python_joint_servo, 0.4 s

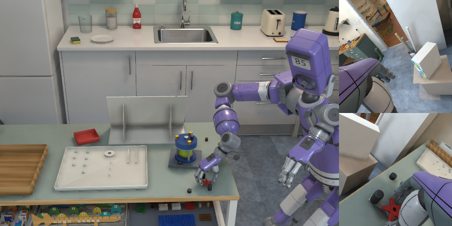R joints 100 44 -109 119 24 -69 95, 464 -111 19, 0 0 -100, 100 3 0, 42, tips 16 19 124, 23 75 125, 6 77 125, -10 40 61. L joints 50 86 23 126 84 -108 49, 362 385 397, 0 0 -100, -94 -34 0, 96, tips 15 12 123, 21 -106 124, 4 -106 125, -13 -107 122. Torso joints 434. Base. Camera 1018 1305 1169, -22 -86 -47, -97 24 2
right.servo_j([1.744, 0.765, -1.910, 2.080, 0.423, -1.197, 1.652])
right.gripper.move(0.042)
right.move_thumb(0.016, 0.019, 0.124)
right.move_index(0.023, 0.075, 0.125)
right.move_middle(0.006, 0.077, 0.125)
right.move_ring(-0.010, 0.040, 0.061)
left.servo_j([0.868, 1.509, 0.398, 2.207, 1.464, -1.886, 0.863])
left.gripper.move(0.096)
left.move_thumb(0.015, 0.012, 0.123)
left.move_index(0.021, -0.106, 0.124)
left.move_middle(0.004, -0.106, 0.125)
left.move_ring(-0.013, -0.107, 0.122)
torso.move(0.434)
base.move(0.000, 0.000, 0.000)

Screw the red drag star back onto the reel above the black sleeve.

right.servo_j([1.829, 0.831, -1.904, 2.136, 0.509, -1.101, 1.487])
right.gripper.move(0.028)
right.move_thumb(0.016, 0.029, 0.122)
right.move_index(0.023, 0.070, 0.124)
right.move_middle(0.006, 0.071, 0.124)
right.move_ring(-0.010, 0.041, 0.058)
left.servo_j([0.868, 1.508, 0.398, 2.207, 1.464, -1.887, 0.863])
